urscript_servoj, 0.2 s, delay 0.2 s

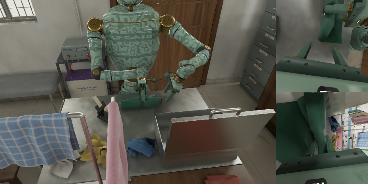R joints 49 4 -89 97 7 -110 33, 487 57 47, 93 2 -37, 37 0 93, 25. L joints 59 48 -53 99 117 -98 -17, 488 196 83, -4 -46 -89, -100 -2 5, 70. Torso joints 293. Base. Camera 1381 25 769, -81 0 -59, 3 100 -3
servoj([0.8536, 0.0779, -1.5454, 1.6954, 0.1267, -1.9204, 0.5717]) # right
rq_move(198) # right
servoj([1.0326, 0.8388, -0.9326, 1.7320, 2.0462, -1.7141, -0.3015]) # left
rq_move(94) # left
set_torso([0.293])
set_base([0.000, 0.000, 0.0000])

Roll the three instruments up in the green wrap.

servoj([0.8535, 0.0785, -1.5460, 1.6970, 0.1252, -1.9212, 0.5716]) # right
rq_move(221) # right
servoj([1.2759, 0.6318, -1.1344, 1.4961, 2.2395, -1.9952, -0.0678]) # left
rq_move(108) # left
